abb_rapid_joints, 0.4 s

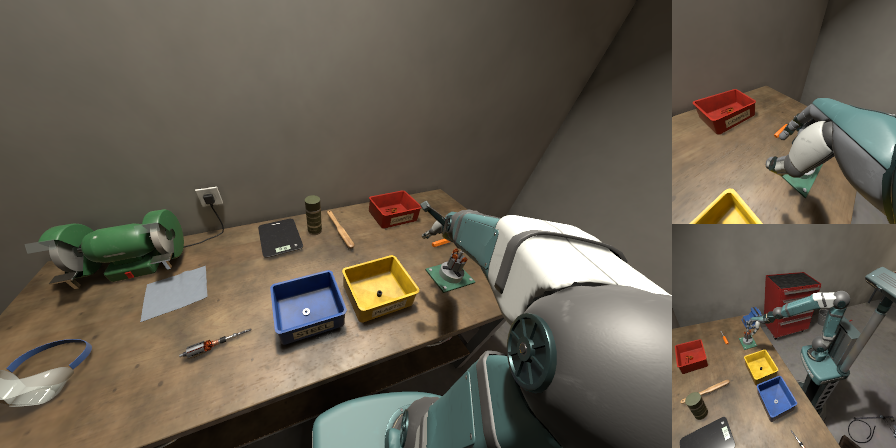R joints 26 -9 130 8 44, 506 -176 1145, 48 23 -84, 51 -86 6, 20, tips 15 22 125, 15 72 125, 6 43 74. Torso joints 635. Base. Camera 25 164 1597, 77 -8 -64, -10 -99 0
MoveAbsJ [25.6,-8.6,130.1,8.2,43.8], vmax, fine, tool0;
g_MoveTo 20.1;
Set_thumb [14.6,22.3,124.6];
Set_index [15.1,71.5,125.4];
Set_middle [6.3,43.2,73.6];
Set_torso [634.9];
Set_base [0.0,0.0,0.0];

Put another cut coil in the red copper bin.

MoveAbsJ [36.5,-3.2,131.7,2.1,47.9], vmax, fine, tool0;
g_MoveTo 20.3;
Set_thumb [14.8,22.4,124.6];
Set_index [15.0,71.1,125.4];
Set_middle [6.2,43.3,73.9];
